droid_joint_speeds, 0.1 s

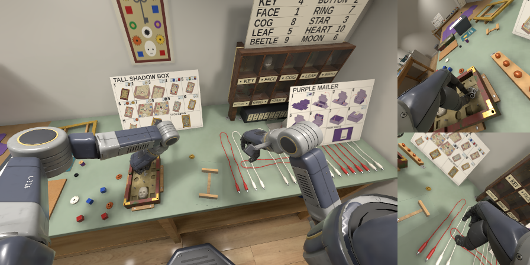R joints 72 36 -64 128 38 -98 12, 409 -247 144, 0 0 -100, 99 14 0, 24, tips 15 19 124, 15 74 125, 7 43 74, -10 40 66, -21 39 59. L joints 13 81 -109 74 71 -107 158, 481 158 32, -1 5 -100, 7 -100 -5, 0, tips 15 -37 124, 16 -56 126, 6 -45 65, -10 -42 57, -22 -41 52. Torso joints 559. Base. Camera 112 -14 619, 67 -11 -74, -17 -99 0

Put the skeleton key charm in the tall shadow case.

[0.00, 0.00, 0.00, 0.00, 0.00, 0.00, 0.00, 0.75, 0.000, 0.000, 0.000, 0.000, 0.000, 0.000, 0.000, 0.000, 0.000, 0.000, 0.000, 0.000, 0.000, 0.000, 0.000, 0.00, 0.00, 0.00, 0.00, 0.00, 0.00, 0.00, 0.96, 0.000, 0.012, 0.000, -0.005, -0.016, 0.000, 0.000, 0.000, 0.011, 0.000, 0.011, 0.015, 0.000, 0.000, 0.000, 0.000, 0.000, 0.000, 0.00]
